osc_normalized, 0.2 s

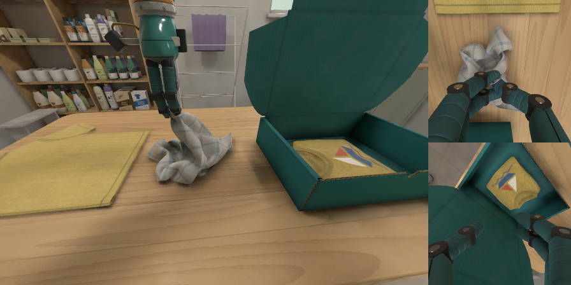R 405 -381 263, 29 15 -94, -72 69 -11, 44, tips 0 -31 145, 12 30 147, -12 30 147. L 494 51 126, 1 0 -100, 100 -6 1, 0, tips 0 -1 142, 12 -7 149, -12 -1 142. Base. Head -6 34. Camera 196 -9 238, 82 -8 -56, -10 -100 0

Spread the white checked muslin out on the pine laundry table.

[-0.018, -0.027, -0.046, 0.120, -0.005, -0.045, 0.31, 0.000, 0.000, 0.000, 0.000, 0.000, 0.000, 0.000, 0.000, 0.000, 0.000, 0.000, 0.000, 0.000, 0.000, 0.000, 1.00, 0.000, 0.000, 0.000, 0.000, 0.000, 0.000, 0.000, 0.000, 0.000, 0.000, 0.000, 0.000, 0.000, 0.000]
